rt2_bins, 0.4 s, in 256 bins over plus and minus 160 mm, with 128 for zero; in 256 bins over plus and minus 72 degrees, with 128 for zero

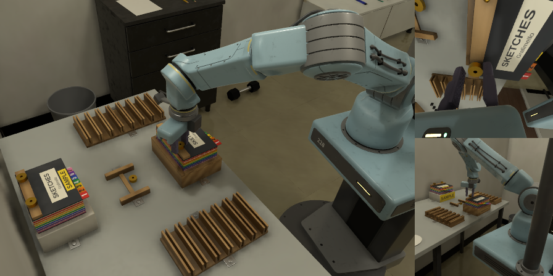R 572 -129 877, 0 0 -100, -83 -56 0, 30. Base. Camera 806 508 1507, -32 -67 -67, -92 39 5

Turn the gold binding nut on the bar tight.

0 133 123 128 128 128 197 147 128 128 128
